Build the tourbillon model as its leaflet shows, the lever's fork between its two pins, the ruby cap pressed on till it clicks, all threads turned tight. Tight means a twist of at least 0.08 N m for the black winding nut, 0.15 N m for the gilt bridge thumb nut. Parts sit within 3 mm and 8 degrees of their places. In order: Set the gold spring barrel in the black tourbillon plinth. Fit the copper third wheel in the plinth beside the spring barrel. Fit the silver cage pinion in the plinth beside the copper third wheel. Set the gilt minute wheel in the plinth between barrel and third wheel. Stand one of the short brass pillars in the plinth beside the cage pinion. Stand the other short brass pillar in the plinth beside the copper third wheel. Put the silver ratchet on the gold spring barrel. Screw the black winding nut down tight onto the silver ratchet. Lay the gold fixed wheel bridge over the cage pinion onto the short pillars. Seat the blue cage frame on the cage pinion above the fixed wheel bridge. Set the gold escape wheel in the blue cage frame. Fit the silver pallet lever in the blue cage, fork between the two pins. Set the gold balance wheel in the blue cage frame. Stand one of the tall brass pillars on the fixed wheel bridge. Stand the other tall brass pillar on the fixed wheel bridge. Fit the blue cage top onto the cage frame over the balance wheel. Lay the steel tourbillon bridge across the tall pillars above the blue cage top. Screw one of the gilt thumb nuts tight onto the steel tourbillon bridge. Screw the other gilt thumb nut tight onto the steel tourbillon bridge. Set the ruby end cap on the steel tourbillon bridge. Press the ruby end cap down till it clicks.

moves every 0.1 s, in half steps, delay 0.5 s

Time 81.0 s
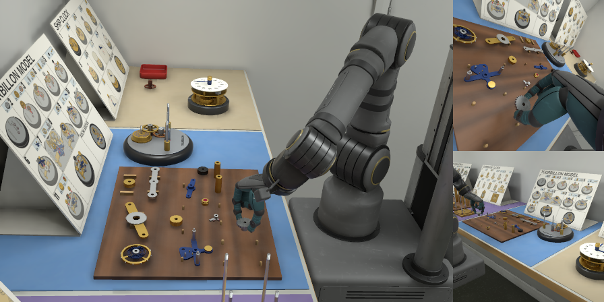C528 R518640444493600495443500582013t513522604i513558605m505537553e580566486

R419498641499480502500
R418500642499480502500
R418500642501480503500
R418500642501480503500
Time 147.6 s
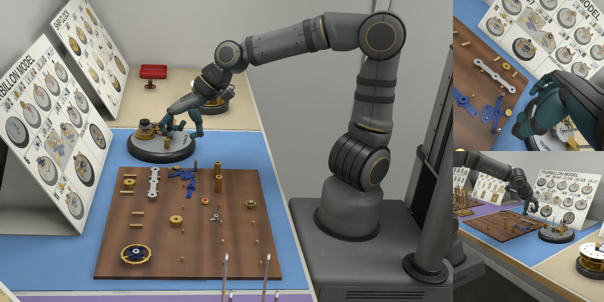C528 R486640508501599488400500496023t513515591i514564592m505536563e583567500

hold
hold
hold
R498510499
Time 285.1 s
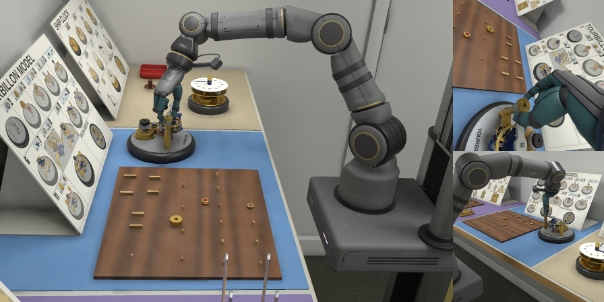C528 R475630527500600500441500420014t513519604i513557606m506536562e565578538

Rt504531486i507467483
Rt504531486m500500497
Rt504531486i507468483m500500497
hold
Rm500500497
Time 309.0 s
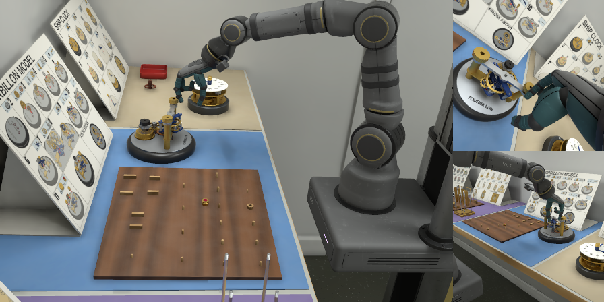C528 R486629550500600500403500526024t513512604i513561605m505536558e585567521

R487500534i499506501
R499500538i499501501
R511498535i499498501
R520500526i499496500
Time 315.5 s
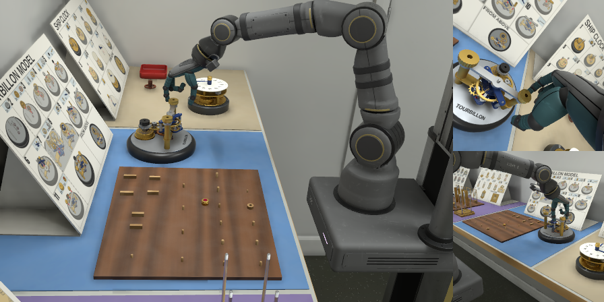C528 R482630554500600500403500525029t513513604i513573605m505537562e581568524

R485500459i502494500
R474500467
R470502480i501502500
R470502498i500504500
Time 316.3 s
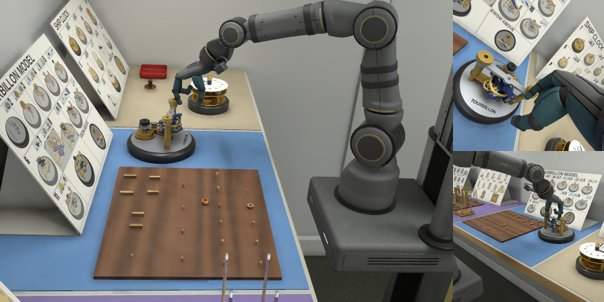C528 R485630549500600500403500526023t513513604i513560605m505537562e584567521

R511500544i498509500
R523502539i497503500
R529500522
R529500504i498495500
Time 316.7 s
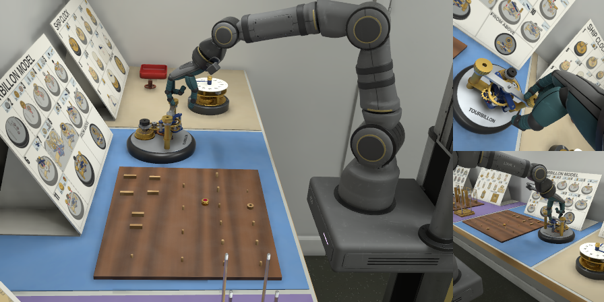C528 R481630548500600500403500525023t513513604i515560605m505537562e580569523

R525500490i499493500
R518500478i500493500
R509500469i501492500
R499500462i502491500
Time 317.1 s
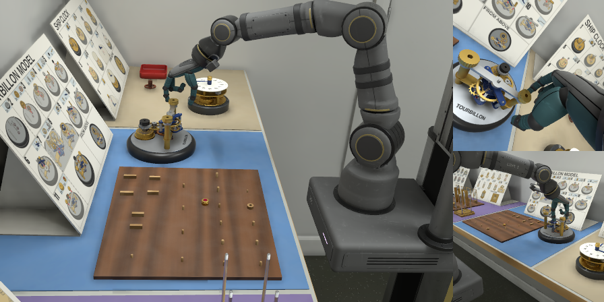C528 R482630554500600500403500525029t513513604i513573605m505537562e581568524

R486500457
R474500462i502498500
R470502480i501502500
R470502498i501503500
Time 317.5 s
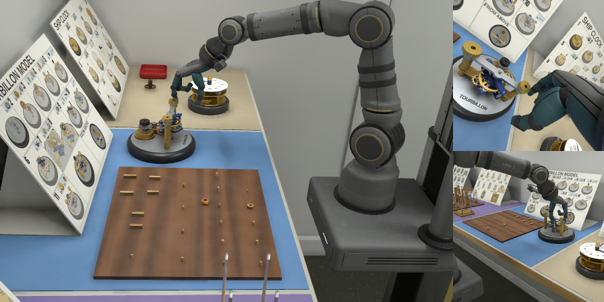C528 R486630554500600500403500526028t513513604i511570605m505537562e584567522

R474500511i500504500
R481500524i499506501
R488500532i499506501
R493500530i498508501
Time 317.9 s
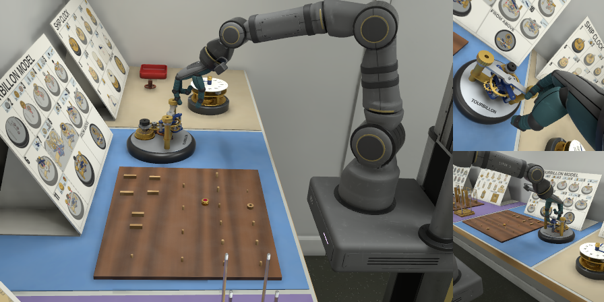C528 R485630548500600500403500526023t513513604i513560605m505537562e584567521

Ri498508500
hold
R503500508i497499499
Ri498497499
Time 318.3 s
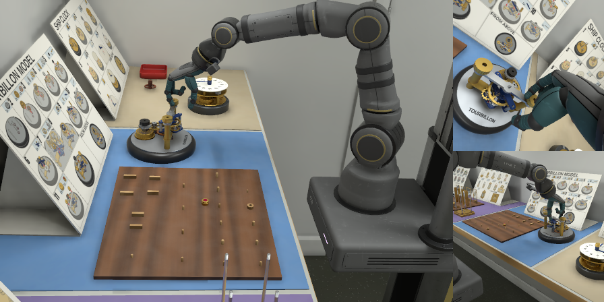C528 R481630548500600500403500525023t513513604i514561605m505537562e580569523

Ri499495500
R501500503i500494500
R508500511i500493500
R515500519i500492500
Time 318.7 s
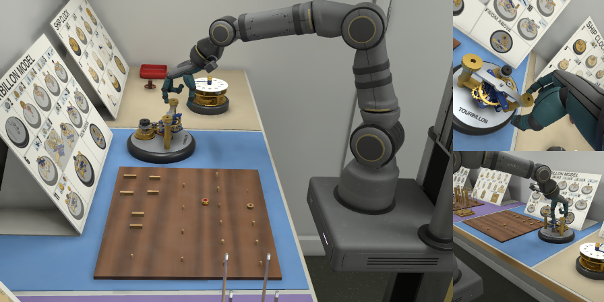C528 R480630552500600500403500525029t513513604i513572605m505537562e579569524

R523500521i500492500
R528500516i501491500
R529500504i501490500
R526498489i502492500
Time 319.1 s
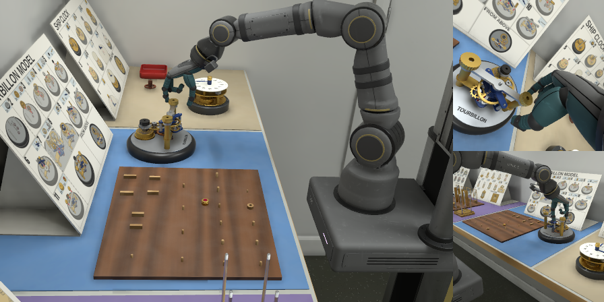C528 R480630552500600500403500525028t513513604i512571605m505537562e579569524

R519500476i502493499
R509498469i501498500
R498500465i501501500
R488500467i500503500
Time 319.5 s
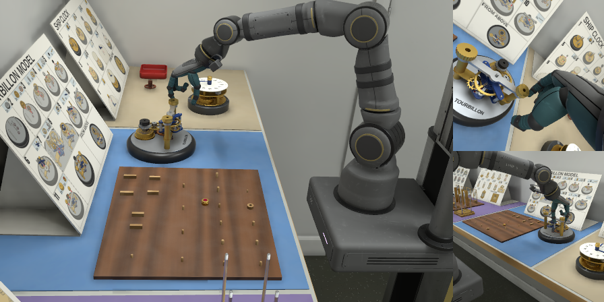C528 R484630555500600500403500525026t513513604i511566605m505537562e582568524

R478502473i500505500
R472502484i500506501
R470502498i500507501
R471500512i500508501
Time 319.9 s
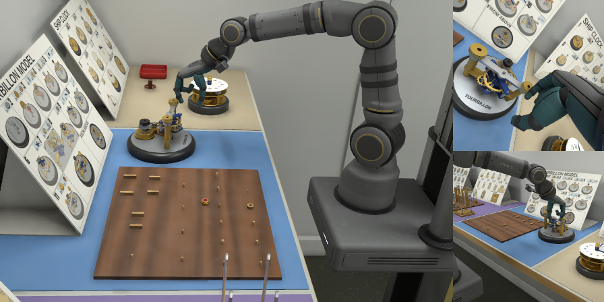C528 R486630552500600500403500526023t513513604i513560605m505537562e584567522

R477500527i499507500
R484500537i499508500
R496500543i498508500
R510500546i498507500
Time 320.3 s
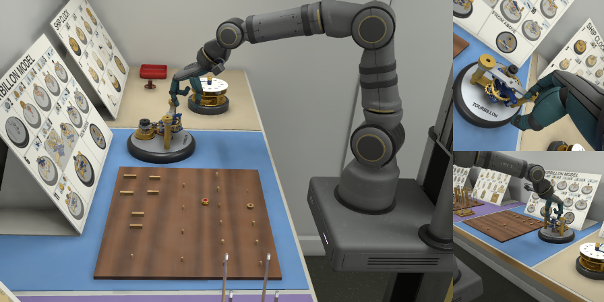C528 R483630548500600500403500525023t513513604i513561605m505537562e583568522

R524500537i497503500
R531500518i498498500
R533500501i498497500
R531500489i499496500
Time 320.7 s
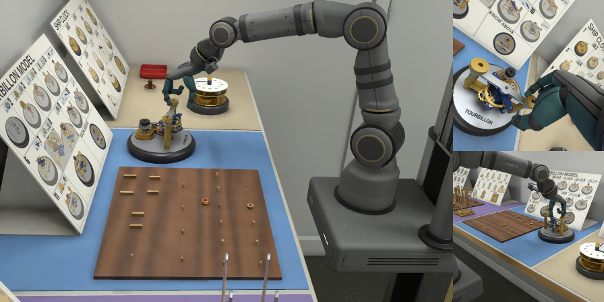C528 R480630550500600500403500524027t513513604i515568605m505537562e579569524

R523500476i500495500
R514498469i501495500
R499500462i502494500
R485500459i502495500
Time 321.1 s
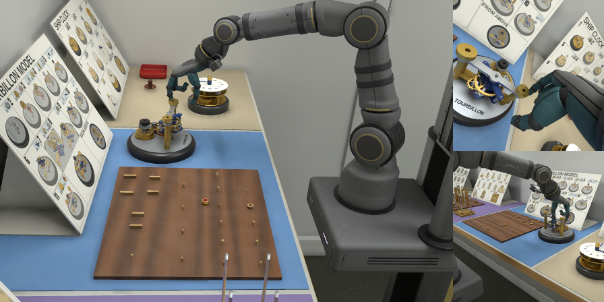C528 R484630555500600500403500525029t513513604i511571605m505537562e582568524

R472502468
R466502483i501501500
R464502500i501502500
R467500512i500505500e474508525
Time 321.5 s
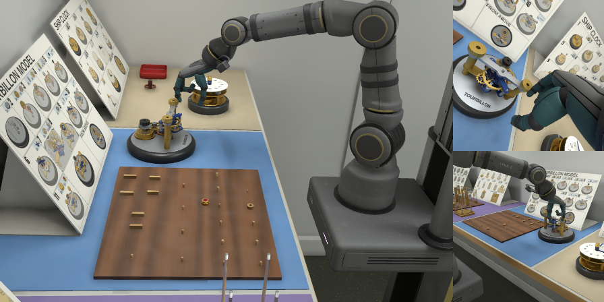C528 R487630552500600500403500526026t513513604i511565605m505537562e585567521

R476500526i500506501
R483500534500498500500i499506501
R480500535500482500500i498507501
R474502534500464500500i498510501
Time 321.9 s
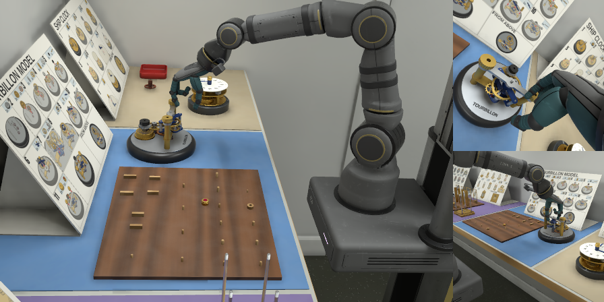C528 R484630548500600500403500525024t513513604i513561605m505537562e583568521

R476502528502442501500i497510500
R483502511500424500500i498503499
R492500503499406502500i499498499
R497498501499394502500i500497500
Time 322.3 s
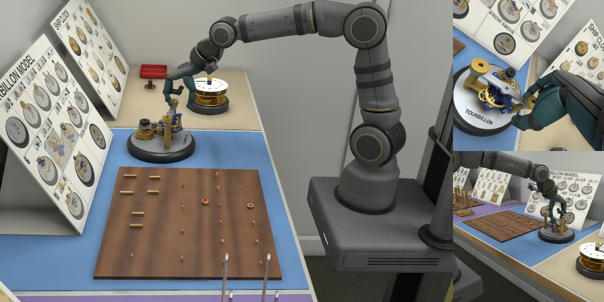C528 R479630549500600500403500522023t513513604i516560605m505537562e579569526

R499498502499394502500i500497500
R500498500499402502500
R499500502497410501500i500499500
R499500502497420501500
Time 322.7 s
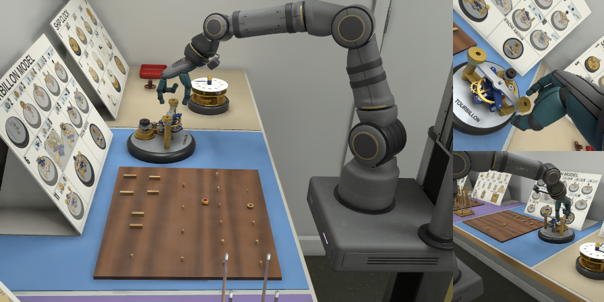C528 R477630553501600500400501494027t513513604i512569605m505537562e576571531

R500502500497442501500
R502502501500466500500
hold
hold
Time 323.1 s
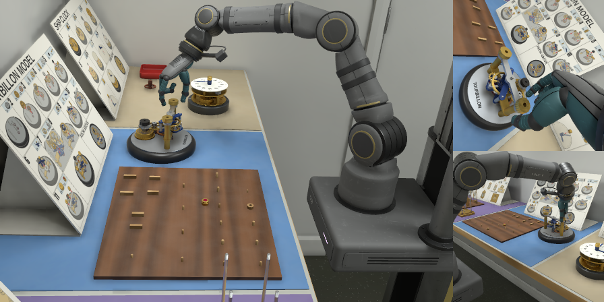C528 R476630553501600501418501442026t513513604i512566605m505537562e570578542

hold
hold
Rt500503500i500497500
R498498499t500505500i500495500
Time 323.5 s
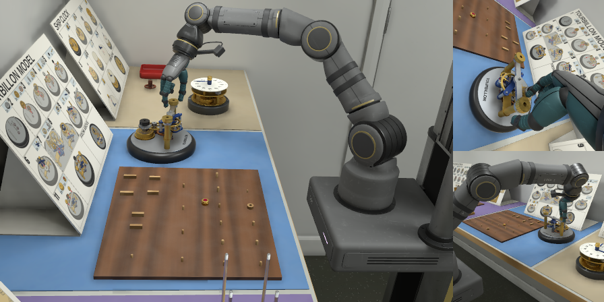C528 R476630553500600500440500420026t513513604i512566605m505537562e563586548

Ri500495500
Rt500504500i500495500
Rt500504500i500495500
Ri500495500
Rt500504500i500495500
Rt500504500i500495500
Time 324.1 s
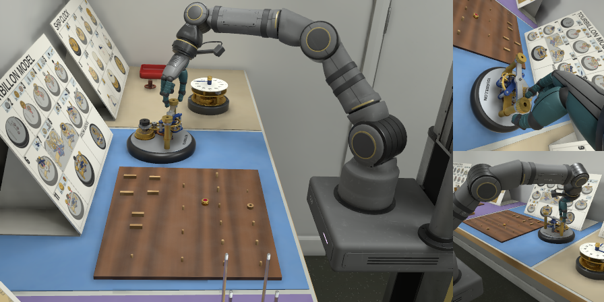C528 R476630553500600500440500420021t513516604i513563605m505537562e562586548

Rt500504500i500499500
Rt500505499i501493498
Rt501518494i503481493m500500498
Rt503528488i505471486m500500497
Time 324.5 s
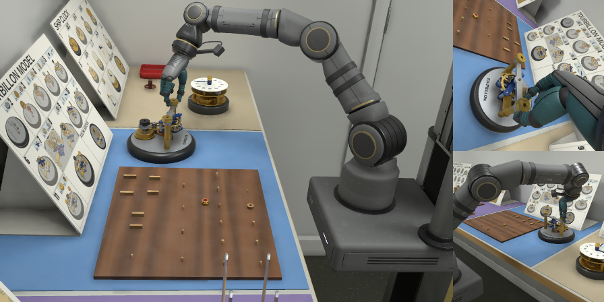C528 R476630553500600500440500420013t513521604i513556606m505537562e562586548

Rt504531486i506469484
Rm500500497
Rt503524491i504475490
Rt501518494i503480493m500500497
Rt501515496i503484495
Rt500514496i502485495m500500497
Rt500514496
Ri502485495m500500498
Rt501516495i503483494m500500498
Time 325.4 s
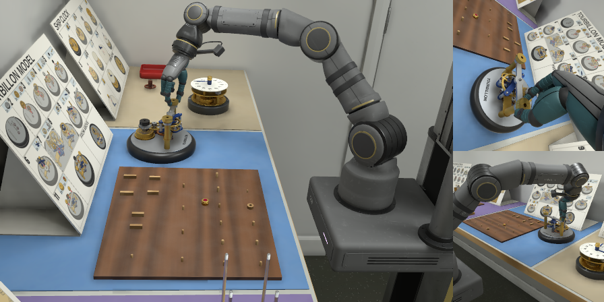C528 R476630553500600500440500420010t514523604i513554605m505537558e562586548

Rt501515496i503485495m500501498
Ri502485495
hold
hold
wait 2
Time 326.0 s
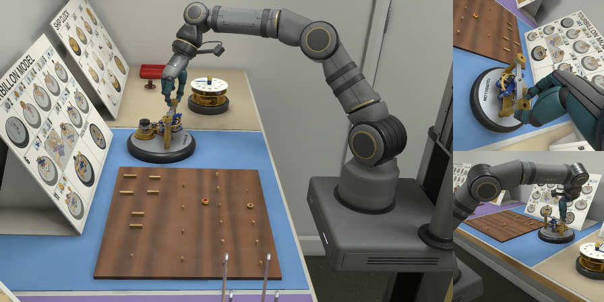C528 R476630553500600500440500420011t513523604i513554605m506538553e562586548

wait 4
R499498502500518500500
R499498502500546500500
R499498502500576500500
R500500500500594500500t502518494i503482493
R500500500500600500500
R499498502500598500500t505520493i503481493
R501498503501588503500t507524491i503478491
R501498503501574503500t509527489i503476489
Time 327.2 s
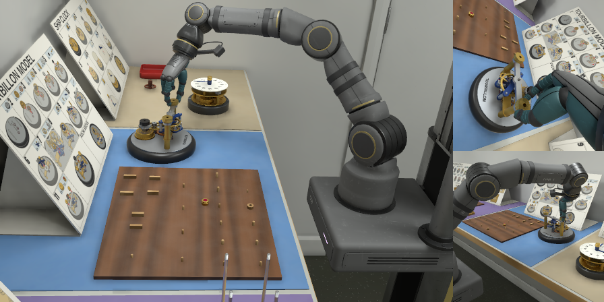C528 R476630553500600500431500428011t513523604i513554605m506538553e566582546

R501498503501558503500t510529488i502473487
R499498502500542500500t512531486i503471485
R499498502500532500500
R501498503500526500500t513531486
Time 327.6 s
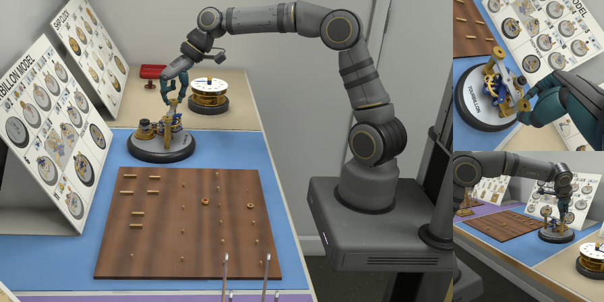C528 R476630553501600500404501471010t508523604i515553605m506538553e573573536

R501498503500524500500
R499500502500494500500
Rt514532485i505472486
hold
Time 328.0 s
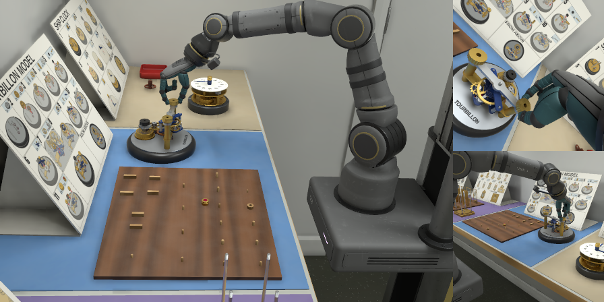C528 R476630553500600500400500502009t507524603i515553605m506538553e576571530

hold
Rt514532485
R500500500500502500500
R500500500500510500500
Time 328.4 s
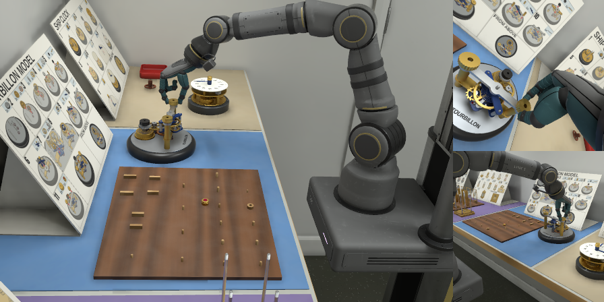C528 R476630553500600500401500511009t507524604i514553605m506538553e576571529

R500500500500516500500
R500500500500520500500
R500500500500522500500
R500500500500524500500
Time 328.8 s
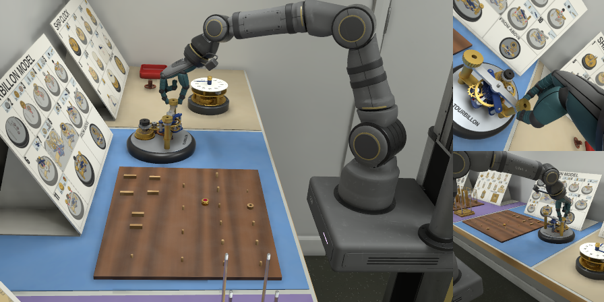C528 R476630553500600500400500504010t509523604i514553605m506538553e576571530

R500500500500524500500
R500500500500524500500t514532484
R500498500500520500500
hold
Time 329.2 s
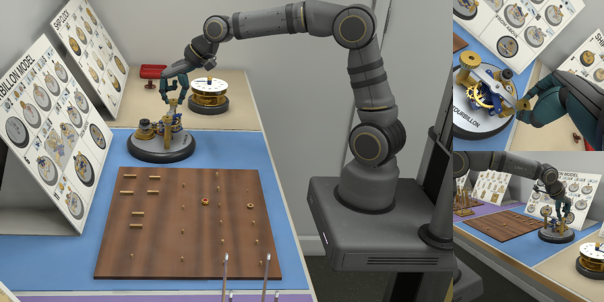C528 R476630553500600500401500510010t510523604i514553605m506538553e576571529

R500498500500508500500
hold
Rt515532484
hold
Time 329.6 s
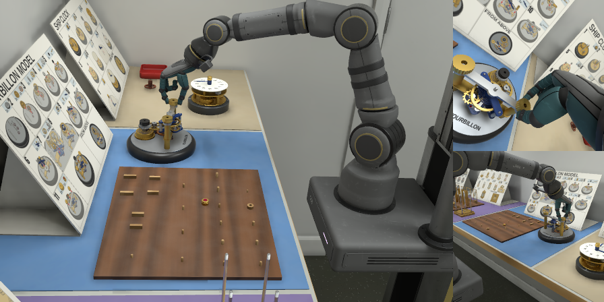C528 R476630553500600500403500523009t510524604i514553605m506538553e576570527

hold
Rt508519494i502483494
Rt499502500i500498500
Rt498499500i500501500
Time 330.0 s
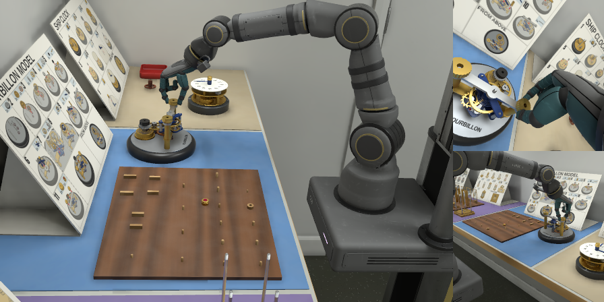C528 R476630553500600500404500527009t510524604i514553605m506538553e576570526

R500498500t499499500i500501500
Rt501499499i500501499
Rt501498500i500502500
Rt502492500i500508500m500499503
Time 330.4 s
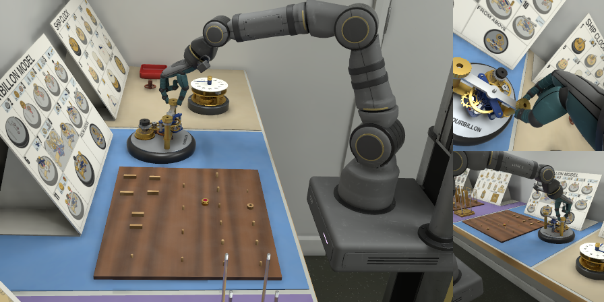C528 R476630553500600500404500527010t512523604i514554605m506538553e576570526

R499498502i500510500m500499506
R499490502i499507500m500498506
R499482497t501498500i499502500m500500505
R506472479498498499500m500500504
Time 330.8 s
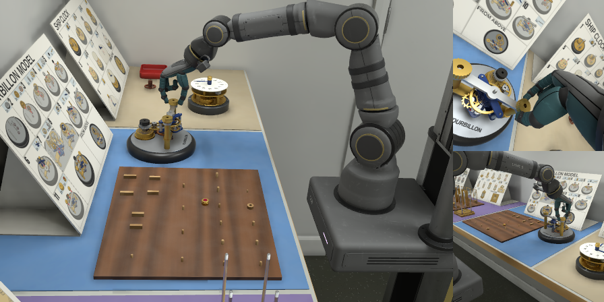C528 R476630553500600500404500528014t510521604i514557605m506538553e576570526

R513470453498494499500
R525476416497490501500
R533484387497486501500m500500501
R541492364497484501500
